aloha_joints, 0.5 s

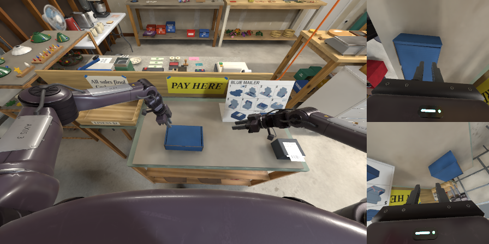R joints 75 77 -104 94 -29 28 66, 502 -297 200, 30 66 -69, -78 59 22, 40. L joints 83 27 -107 75 -56 11 47, 542 80 154, -1 -29 -96, 100 -5 0, 20. Torso joints 874. Base. Head 0 55. Camera 129 -5 774, 57 0 -82, 0 -100 0
[1.444, 0.476, -1.871, 1.314, -0.976, 0.184, 0.816, 0.18, 1.305, 1.336, -1.809, 1.641, -0.506, 0.492, 1.152, 0.37, 0.874, 0.000, 0.000, 0.000, 0.000, 0.961]

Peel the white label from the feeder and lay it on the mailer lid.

[1.444, 0.477, -1.872, 1.314, -0.974, 0.181, 0.817, 0.18, 1.086, 1.297, -1.795, 1.118, -0.226, 1.372, 0.819, 0.37, 0.874, 0.000, 0.000, 0.000, 0.000, 0.961]
